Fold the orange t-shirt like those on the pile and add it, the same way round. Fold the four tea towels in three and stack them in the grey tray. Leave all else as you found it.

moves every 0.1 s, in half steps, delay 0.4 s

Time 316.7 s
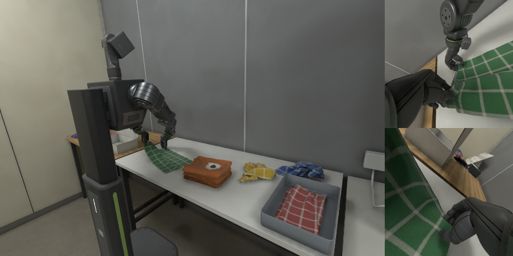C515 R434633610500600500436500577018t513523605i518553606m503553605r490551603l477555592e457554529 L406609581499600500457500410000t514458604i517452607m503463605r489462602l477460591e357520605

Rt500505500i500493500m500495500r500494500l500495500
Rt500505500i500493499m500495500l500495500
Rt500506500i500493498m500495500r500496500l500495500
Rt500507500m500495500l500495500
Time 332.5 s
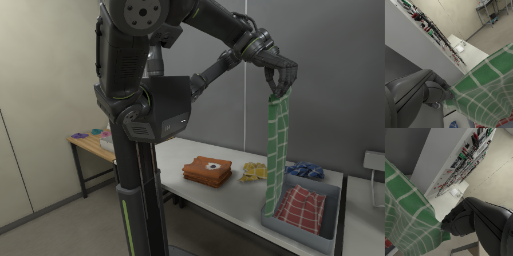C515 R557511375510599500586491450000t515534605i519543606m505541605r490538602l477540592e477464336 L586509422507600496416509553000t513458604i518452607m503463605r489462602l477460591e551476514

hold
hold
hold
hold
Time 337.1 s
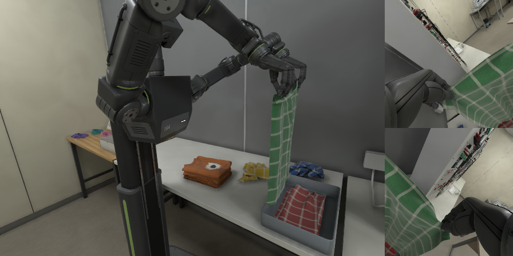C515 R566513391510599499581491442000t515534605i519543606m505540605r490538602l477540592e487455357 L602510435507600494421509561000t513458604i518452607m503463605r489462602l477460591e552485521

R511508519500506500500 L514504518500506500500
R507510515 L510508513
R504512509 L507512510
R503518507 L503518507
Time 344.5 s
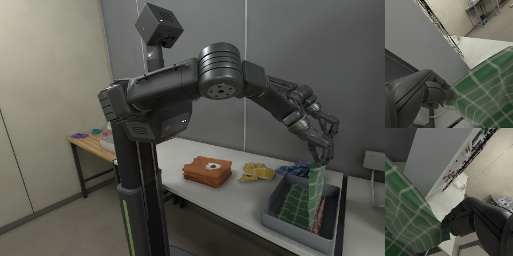C515 R594567382510600499578491438000t515534605i519543606m505540605r490538602l477540592e514498355 L631564426507600494424509564000t513458604i518452607m503463605r489462602l477460591e567502502

R463544530 L463546530
R459548531 L459548531
R459548531 L459548531
R459548531 L458546529
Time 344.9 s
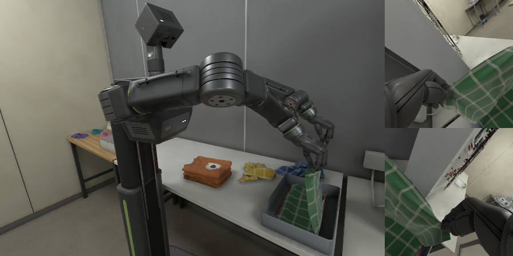C515 R591572384510600498578491438000t515534605i519543606m505540605r490538602l477540592e514501354 L628569428507600494424509564000t513458604i518452607m503463605r489462602l477460591e566503504

R459548531e508522514 L459548531
R459548531 L459546531
R457548532e507534510 L457548532
R457550532e506542508 L457548532
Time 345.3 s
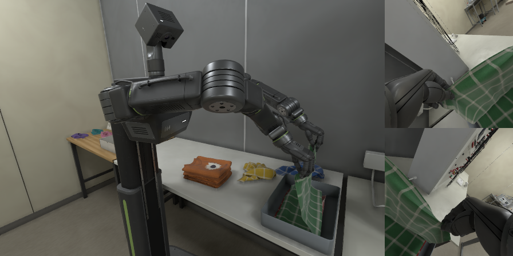C515 R585581390510599498578491438000t515534605i519543606m505540605r490538602l477540592e515505355 L621578434507600494424509564000t513458604i518452607m503463605r489462602l477460591e564507511

R459548531e502552504 L457548532e489518516
R463546530e498558501 L460546529e490520522
R466544526 L466544526
R470540522 L470540522
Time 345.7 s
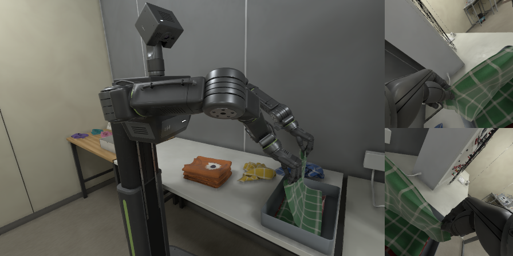C515 R578589395510599498578491438000t515534605i519543606m505540605r490538602l477540592e516510357 L615586439507600494424509564000t513458604i518452607m503463605r489462602l477460591e562512516

R477534517e498542505 L475534518
R483528512e496542500 L482528513
R488522508e495538498 L488520508
L493514503
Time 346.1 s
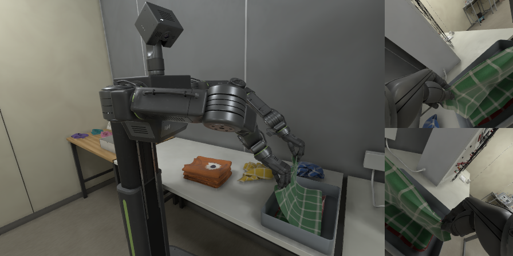C515 R573597400510600498578491438000t515534605i519543606m505540605r490538602l477540592e516518357 L610593443507600494424509564000t513458604i518452607m503463605r489462602l477460591e559515520

hold
hold
hold
hold
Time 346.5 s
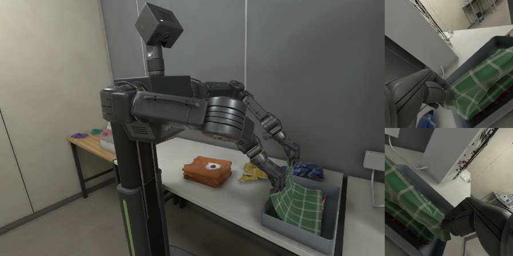C515 R571600401510600498578491438000t515534605i519543606m505540605r490538602l477540592e516523357 L608597445507600494424509564000t513458604i518452607m503463605r489462602l477460591e559517521

R496508500 L496508502
R494518501 L495516502
R497524497 L497524499
R503524492 L505524491
R514524483 L516524482
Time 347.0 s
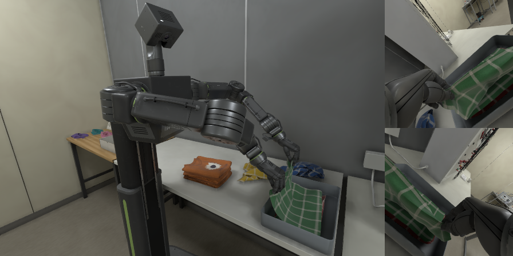C515 R571601401510600498578491438000t515534605i519543606m505540605r490538602l477540592e516524357 L608598445506600494424509564000t513458604i518452607m503463605r489462602l477460591e558518521

R524524476 L527524473
R532526468 L537530464
R537528466 L543534459
R540534462e489538500 L546540455e531522423
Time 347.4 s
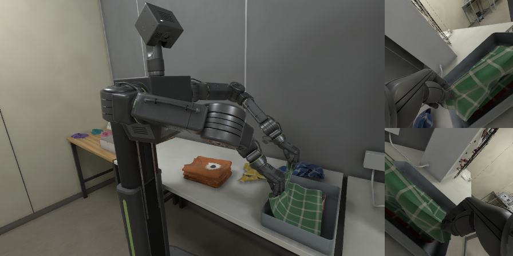C515 R571605401510600498578491438000t515534605i519543606m505540605r490538602l477540592e515527358 L608602445506600494424509565000t513458604i518452607m503463605r489462602l477460591e559519520

R541538460e488544503 L548546455
R539544461e489550509 L546552455
R539546461e486554513 L543554459
R536544467e486556517 L537554466
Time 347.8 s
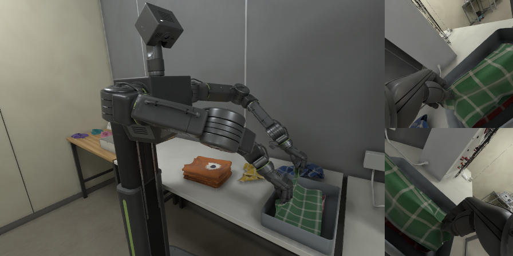C515 R577609396509600498578492438000t515534605i519543606m505540605r490538602l477540592e515530358 L614607439506600494424508565000t513458604i518452607m503463605r489462602l477460591e563522512

R529540472e483556516 L529548472
R519534478e486548517 L522538479
R512526484e489538516 L511528486
R507516490 L505516491
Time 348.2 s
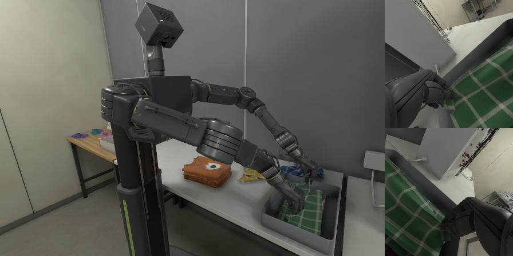C515 R584616390509600499578492438000t515534605i519543606m505540605r490538602l477540592e513537359 L622616433506600494424508565000t513458604i518452607m503463605r489462602l477460591e567526499

hold
hold
hold
hold
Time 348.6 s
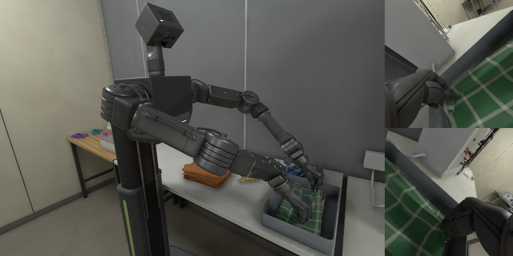C515 R588622387509600499578492438000t515534605i519543606m505540605r490538602l477540592e511545362 L626622429506600494424509565000t513458604i518452607m503463605r489462602l477460591e568532489

hold
hold
hold
L494498501
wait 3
Rm499491495 L497498499t503473485
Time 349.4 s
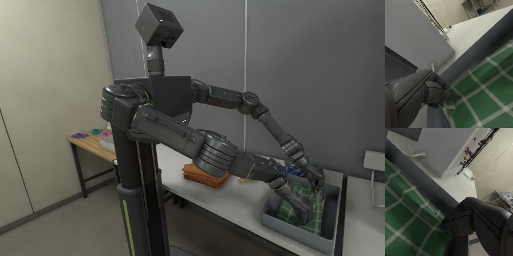C515 R588623387510600498578491438000t515534605i519543606m505540605r490538602l477540592e510546362 L627623429506600494424509564000t513458604i518452607m503463605r489462602l477460591e568532489

R499498498t500520490i498489495m498499498r499507501l498506501e495510502 L499498498t502485492i499512495m501500498r499493501l498494502
R500498496t498497498i499511501m498515501r499517502l498518502e493514503 L500498496t499510501i500495499m500485501r499483501l497482502
R502498495t498480499i500519500m500525501r499524501l500524500e493516503 L500498496t499527502i500482500m499476501r500474500l499477501
R504498494t498476500i499519500m500522501r500522500e491514504 L502496495t499531501i500482499m500476501r500481500l502478499
R504498494i499515499m501514499r501512498l501509499e494512505 L502496495t499527499i500487498m501484499r501491499
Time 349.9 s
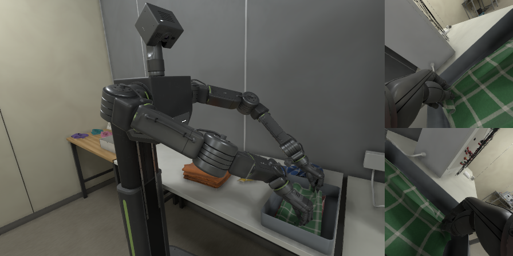C515 R588623387510600498578491438000t515534605i519543606m505540605r490538602l477540592e510546362 L626623429506600494424509564000t513458604i518452607m503463605r489462602l477460591e568532489

R504498494t500492500m500505499r501506499l501506499e494510505 L504496494t500511498i500496498m501491499r501494499
R504496494i500503499e495510504 L503494492t500503500m501496500
R503496492r500501500e495512504 L503494492r500497500
R505496491e494512505 L503494492
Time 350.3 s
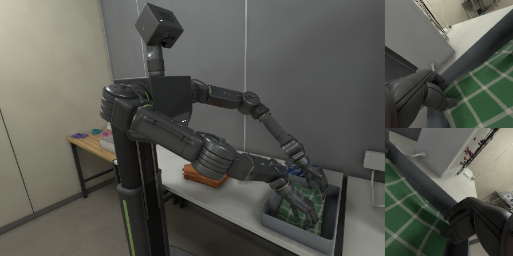C515 R589623386510600499578492438027t513520604i518559606m503561606r488561604l476562593e509548362 L627623428506600494424509565025t513477606i518438607m502442606r489439603l475438593e568532488

R507494490e496510506 L503494492
R507492490e498508505 L505492491
R506490493 L506490493
R505488491 L504486494
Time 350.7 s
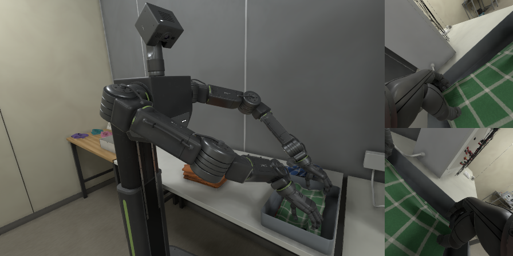C515 R590622385510600499578492438042t513512604i518566605m503566605r489567603l476568592e508550362 L628622427506600494424509565042t513488604i518434605m504433605r490434602l477432592e569531485

R504482494 L502482495
R502476495 L500474496
R500466496 L498466496
R500458496 L498458496
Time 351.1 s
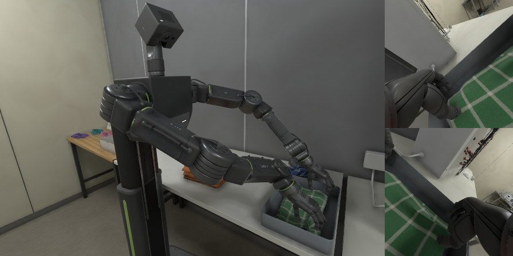C515 R592622384510600499578492438042t513512604i518566605m503566605r489566602l477568592e508551363 L630622426506600494424509565042t513488605i518434605m504433605r489434602l477432592e569530483

R501450497 L498450496
R499446498 L496448500
R496444502e508466479 L493444503e499464522
R491442504e507464477 L488444508e497470537
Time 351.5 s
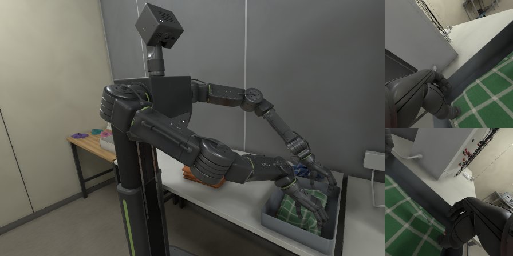C515 R593618383510600498578491438042t513512604i518566605m503566605r489566602l477568592e508549360 L631618425506600494424509565042t513488605i518434605m504433605r489434602l477432592e570525482

R485440511e505464478 L482438513e497474552
R480436518e504468479 L474434520500500500500e493474562
R475432522 L468430527e488476576
R471430528e507458482 L464430532e483484580
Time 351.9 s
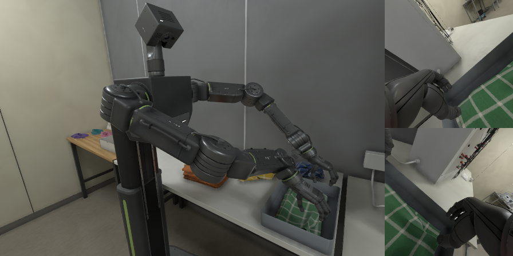C515 R593611383510600499578491438042t513512604i518566605m503566605r489566602l477568592e509546358 L631611425507600494424509565042t513488605i518434605m504433605r489434602l477432592e571520484

R469430529e512444484 L463430534e480486579
R467434530e516432486 L463432536
R468438527e516428491 L464436533
R470442526e516428497 L467442530
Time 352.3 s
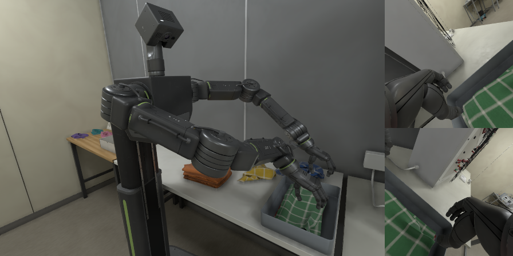C515 R591601385510599498578491438042t513512604i518566605m503566605r489566602l477568592e509541354 L629601428507600494424509564042t513488605i518434605m504433605r489434602l477432592e570516494

R475450522e510442498 L472452526
R480462518e510452502 L477462521
R485476511 L484474514
R491488504500500500500
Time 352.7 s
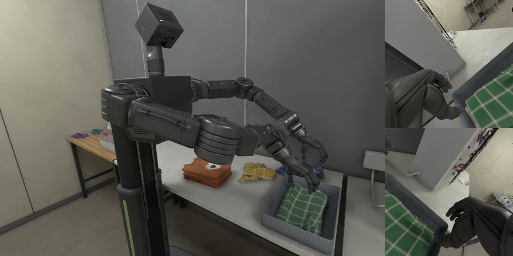C515 R585589391510599498578491438042t513512604i518566605m503566605r489566602l477568592e512528351 L623589434507600494424509564042t513488605i518434605m504433605r489434602l477432592e565512509

hold
hold
R497498499
hold
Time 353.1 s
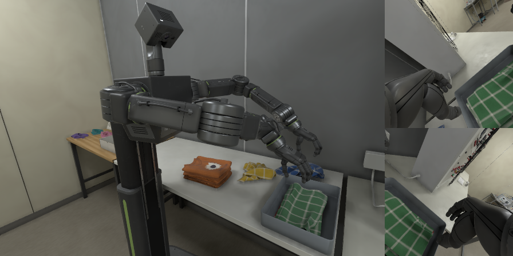C515 R583583393510599498578491438042t513512604i518566605m503566605r489566602l477568592e513522351 L620583438507600494424509564042t513488605i518434605m504433605r489434602l477432592e563510514

hold
hold
R498498501
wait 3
R501510497504500505500e502498504
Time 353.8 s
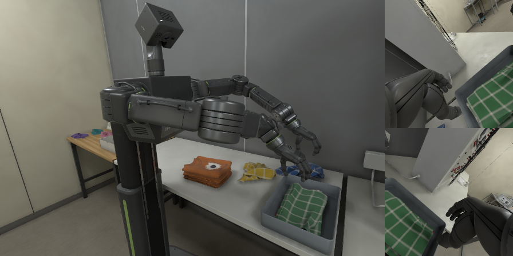C515 R583583394510599498578491438042t513512604i518566605m503566605r489566602l477568592e513522351 L619583438507600494424509564042t513488605i518434605m504433605r489434602l477432592e563510514

R506522493507500510500e503492507
R510538489510500513500e508490514
R516548486511500515500e507504516
R519556485511500515500e506520519
R521560484511500515500
R521566484511500515500
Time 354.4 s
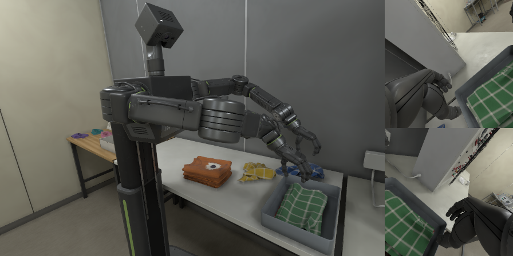C515 R583584393508600500578494438042t513512604i518566605m503566605r489566602l477568592e513521352 L619583438507600494424509564042t513488605i518434605m504433605r489434602l477432592e563510514

R521570484513500514500
R519570485513500514500
R516568486513500514500e498562536
R512564488511500515500e496566541
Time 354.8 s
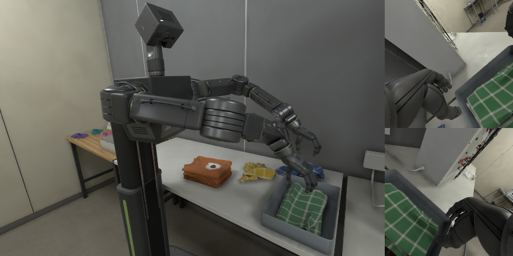C515 R586593392499600506578504438042t513512604i518566605m503566605r489566602l477568592e514523354 L619583438507600494424509564042t513488605i518434605m504433605r489434602l477432592e563510514

R507562490511500515500e496566545
R500558496e495560544
R496554500e493552538
R491546504501500502500e490544531
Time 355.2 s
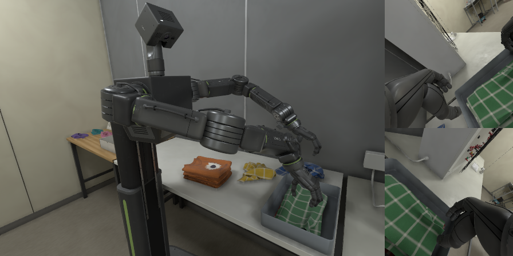C515 R590605389489598514577517439042t513512604i518566605m503566605r489566602l477568592e514534360 L619583438507600494424509564042t513488605i518434605m504433605r489434602l477432592e563510514

R487538506
R484528509
R484518509
R485508511
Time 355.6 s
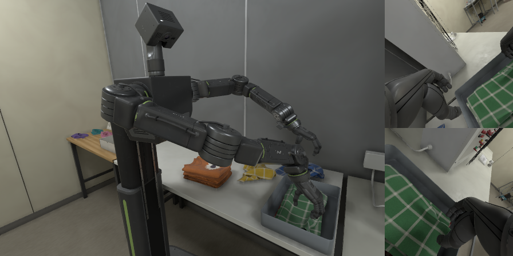C515 R591614389483597517576524440042t513512604i518566605m503566605r489566602l477568592e514541365 L619583438507600494424509564042t513488605i518434605m504433605r489434602l477432592e563510514

R484506509
R483506510
R483510512
R487512510
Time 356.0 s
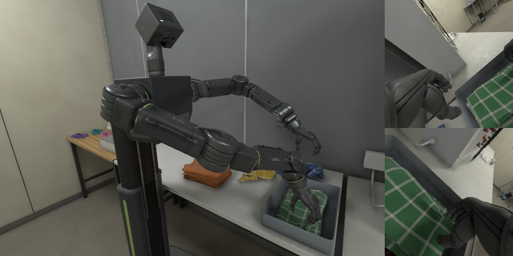C515 R589619390483597517576524440042t513512604i518566605m503566605r489566602l477568592e512545367 L619583438507600494424509564042t513488605i518434605m504433605r489434602l477432592e563510514

R490514507
R493514503e492518512
R494516501e493520514
R494514501e493518514
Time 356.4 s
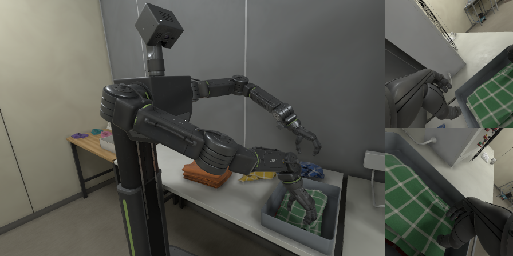C515 R587621392483597517576524440042t513512604i518566605m503566605r489566602l477568592e511547367 L619583438507600494424509564042t513488605i518434605m504433605r489434602l477432592e563510514

R496512500
hold
hold
hold
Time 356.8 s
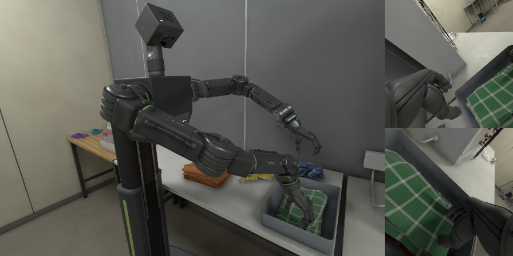C515 R586624393483597517576524440042t513512604i518566605m503566605r489566602l477568592e510550368 L619583438507600494424509564042t513488605i518434605m504433605r489434602l477432592e563510514

hold
R500498496
R504498494
R507498490
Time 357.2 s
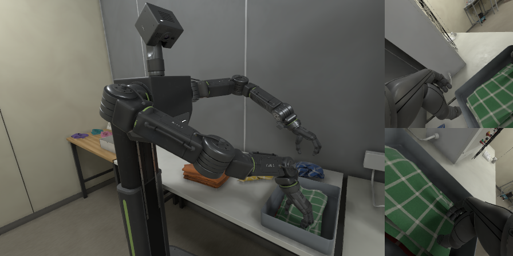C515 R586625393483597517576524440042t513512604i518566605m503566605r489566602l477568592e510550369 L619583438507600494424509564042t513488605i518434605m504433605r489434602l477432592e563510514

R507496490
R505490491
R504482494
R502470495
R500462496
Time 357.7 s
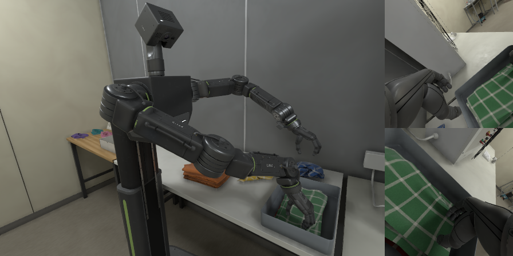C515 R587625392483597517576524440042t513512604i518566605m503566605r489566602l477568592e510550370 L619583438507600494424509564042t513488605i518434605m504433605r489434602l477432592e563510514

R496454500498500496500
R494448505495498494500
R488440512491496491500
R482434519489496490500
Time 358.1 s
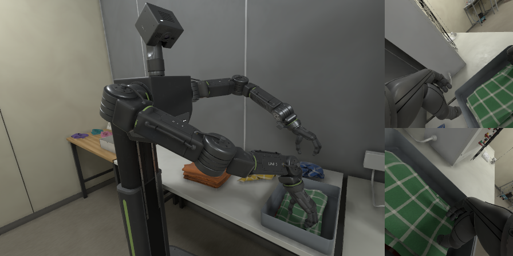C515 R588623391483597517576524440042t513512604i518566605m503566605r489566602l477568592e511549369 L619583438507600494424509564042t513488605i518434605m504433605r489434602l477432592e563510514

R479428527489496490500e504466470
R476424530491498489500e514446472
R473424534491496491500e518434477
R473426532490496491500e521422484
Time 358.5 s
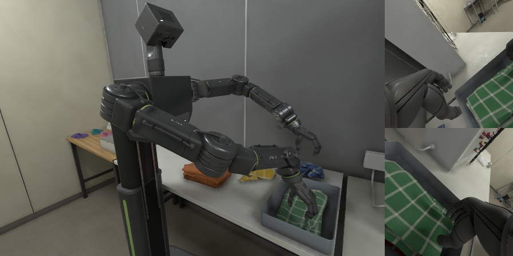C515 R588614392486598514578519440042t513512604i518566605m503566605r489566602l477568592e511547364 L619583438507600494424509564042t513488605i518434605m504433605r489434602l477432592e563510514

R473430532490496491500e520424491
R474436529490498491500e519424498
R476446526490498491500e518432505
R481456522490498491500e516446511
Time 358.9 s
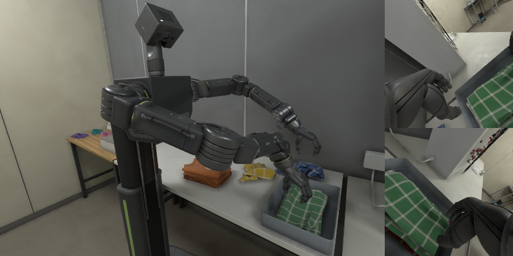C515 R584603397493599508580511441042t513512604i518566605m503566605r489566602l477568592e512540359 L619583438507600494424509564042t513488605i518434605m504433605r489434602l477432592e563510514

R488472512e507472506
R494484505497498497500e504488505
hold
hold
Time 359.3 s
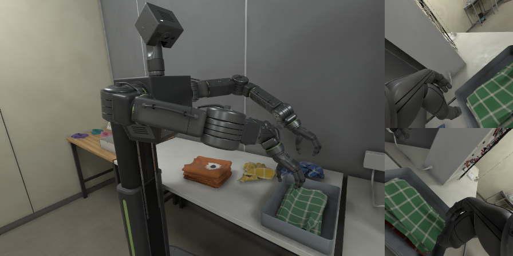C515 R581592402499600502581502442042t513512604i518566605m503566605r489566602l477568592e516525358 L619583438507600494424509564042t513488605i518434605m504433605r489434602l477432592e563510514

hold
B500500503
B499500510
B498501522
B497501534
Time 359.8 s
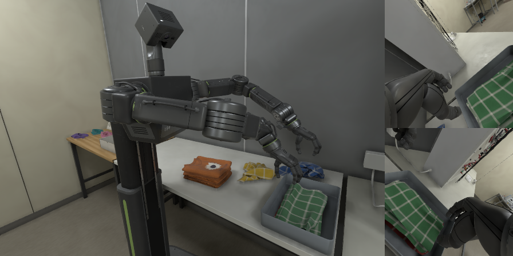C515 R580590402500600500582500442042t513512604i518566605m503566605r489566602l477568592e516524358 L619583438507600494424509564042t513488605i518434605m504433605r489434602l477432592e563510514

B496501545
B496501555
B495502563
B494502570
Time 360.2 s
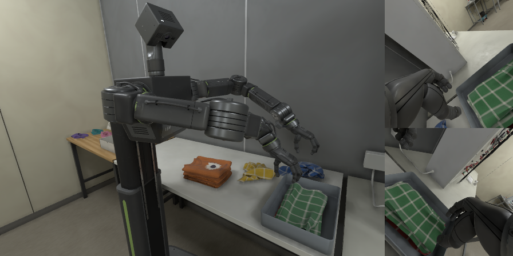C515 R581590406500600500583500445042t513512604i518566605m503566605r489566602l477568592e518524360 L619583443507600495422509562042t513488605i518434605m504433605r489434602l477432592e560510517

B494502575
R496498500 B494502579
B493502581
B493502581
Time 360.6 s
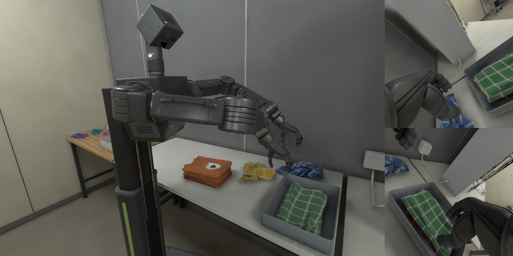C515 R584590428500600500591500458042t513512604i518566605m503566605r489566602l477568592e528524372 L616583470508600495414509549042t513488605i518434605m504433605r489434602l477432592e546510534

B494502579
B494502576
B494502570
B495502563
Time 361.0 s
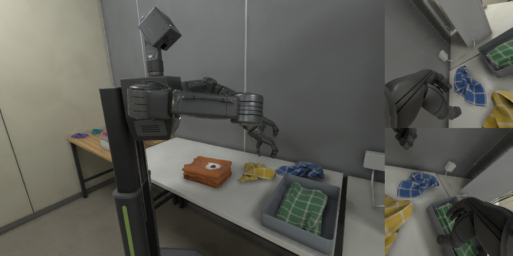C515 R580590463500600500598500483042t513512604i518566605m503566605r489566602l477568592e542524398 L600583512508600497404509526042t513488605i518434605m504433605r489434602l477432592e513510558

B496501554
B496501545
B497501534
B498501523
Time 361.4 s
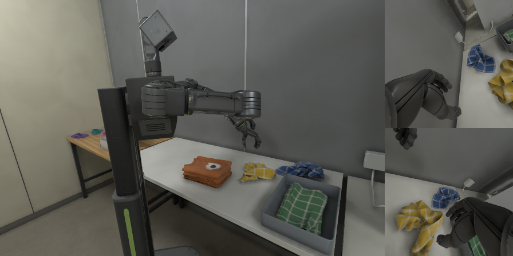C515 R572590489500600500600500502042t513512604i518566605m503566605r489566602l477568592e546524415 L582583540509600499401509507042t513488605i518434605m504433605r489434602l477432592e491510568

B499500511
hold
hold
hold
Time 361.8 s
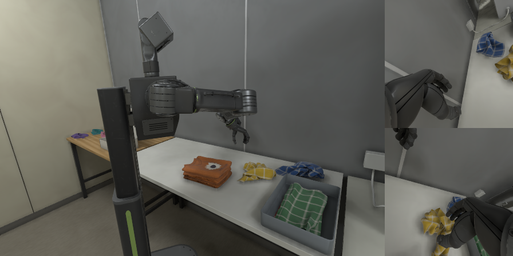C515 R562590506500600500599500516042t513512604i518566605m503566605r489566602l477568592e548524430 L565583559509600500401509492042t513488605i518434605m504433605r489434602l477432592e471510573

hold
hold
R499504487499510498500t500505500i500496500m500496500r500495500l500496500
R502508475499520498500i500495500m500495500l500495500e499496503
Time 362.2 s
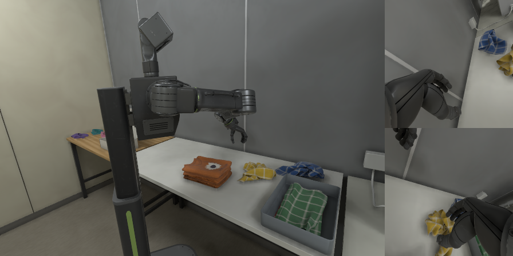C515 R561590508500600500598500517042t513512604i518566605m503566605r489566602l477568592e548524431 L564583560509600501401509491042t513488605i518434605m504433605r489434602l477432592e470510573

R503516463501530497500t500505500i500495500m500495500r500495500l500495500e500484504
R504518455501532497500t500504500i500495500m500496500r500496500l500496500e501472506
R505522447500534496500i500499500m500499500e501470506
R504524441498534496500t501513497i500494499m500497499e501470506
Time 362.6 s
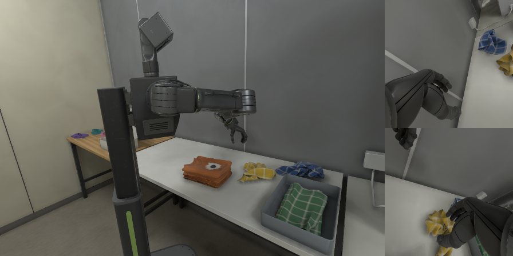C515 R561591507500600500599500515038t513514604i518565605m503564605r489564602l477566592e548524431 L564583560509600500401509491042t513488605i518434605m504433605r489434602l477432592e470510573

R505528437498534496500t500501500i500499500m500499500e501474502
R506530436498534496500t501510498i500494499m500496499e500480504
R505532438499534498500t499495502i500501501m500500501e500486500
R503532442499534498500t499496501e498492505
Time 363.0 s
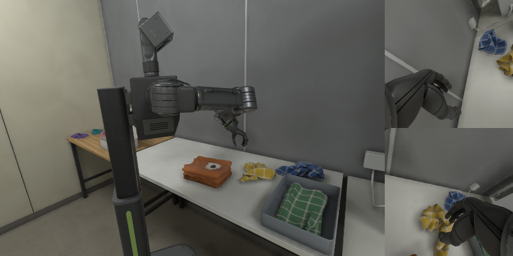C515 R562593501502600500600498500029t513519604i518560605m503560605r489560602l477561592e548521431 L564583560509600501401509491042t513488605i518434605m504433605r489434602l477432592e470509573

R501532449498534496500t499494501e495498509
R498534457498532496500e492502517
R497536464498528496500i500501500e491510519
R494536472499522498500e492518517
